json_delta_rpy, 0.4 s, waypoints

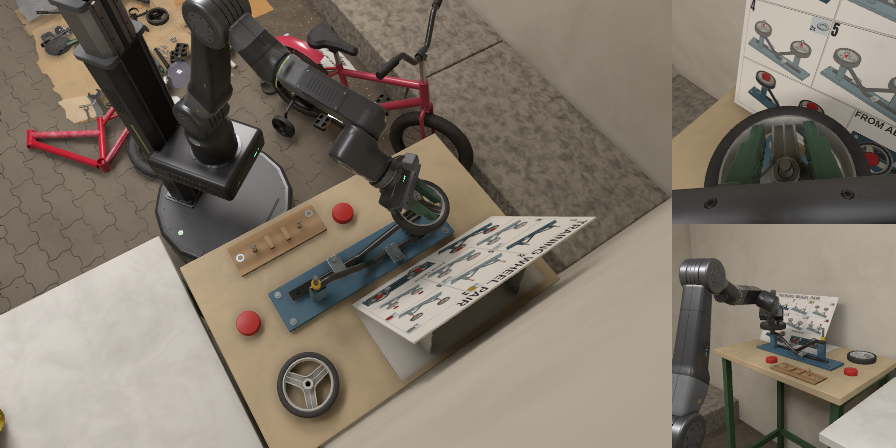R 748 -148 142, 84 5 -54, 6 -100 1, 33. Camera 688 -628 964, -13 40 -91, 93 36 3

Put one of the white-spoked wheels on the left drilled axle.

{"arm": {"position": {"x": -0.1, "y": 0.2, "z": 6.5}, "rotation": {"roll": 0.0, "pitch": -0.1, "yaw": 0.0}}}
